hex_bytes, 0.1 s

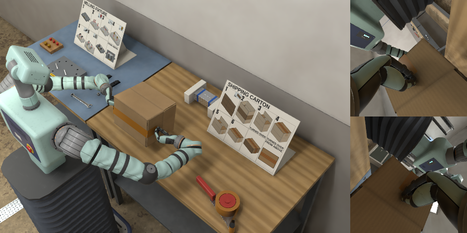R -148 1460 1281, -39 9 92, -91 -21 -36, 0, tips 12 36 104, 18 43 104, 3 40 104. L -340 1462 1470, 93 11 -36, 33 21 92, 0, tips 11 -35 104, 18 -40 104, 3 -42 104. Base. Camera 1643, -4 73 68, 100 5 0

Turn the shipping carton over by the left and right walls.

7F97E48077C67B8721FED8008008008008008008008008007F781480A8577A58C6FFF800800800800800800800800800800800800
